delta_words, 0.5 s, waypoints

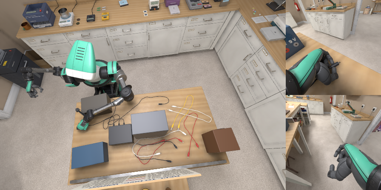R -958 971 484, 42 87 -24, -48 -1 -88, 17, tips 17 25 106, 17 69 107, 6 44 74, -10 40 66, -22 39 60. L -607 1113 247, -44 87 23, 47 0 88, 3, tips 18 -33 107, 19 -58 109, 6 -43 74, -10 -40 66, -22 -39 59. Base. Camera 1110, -5 90 43, 100 5 0

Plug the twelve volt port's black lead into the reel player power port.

R right 0 close 1t501500499m500500500r500500500l500500500 L up 5 close 3t503478486i504521484m500500495r500500495l501499496 B500500500
